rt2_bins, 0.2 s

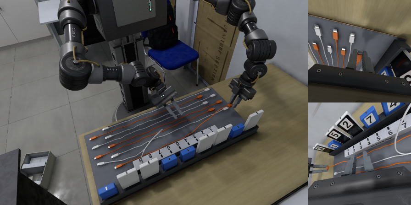R 592 -42 879, 78 25 -58, -5 -89 -45, 20. L 642 246 832, -1 -25 -97, 100 -6 0, 15. Base. Camera 1014 -352 1529, -61 29 -74, 47 88 -5

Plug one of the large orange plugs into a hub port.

0 124 165 130 143 127 128 209 122 124 134 113 129 128 255 128 128 128
